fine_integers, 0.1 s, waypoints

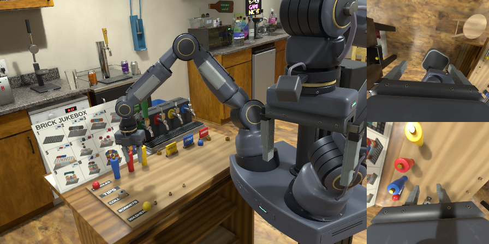R 484 -372 111, 0 0 -100, -81 59 0, 44. L 331 370 428, 0 0 -100, 42 -91 0, 110. Base. Camera 630 677 674, -31 -87 -38, -93 36 -8
48405,-37249,11073,14277,-27949,-23,4425,33124,36994,42847,30644,6820,-55,11000,0,0,0

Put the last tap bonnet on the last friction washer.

54144,-31207,8055,16999,-26379,42,4425,33119,36977,42852,30708,6707,4,11000,-4,-9,6
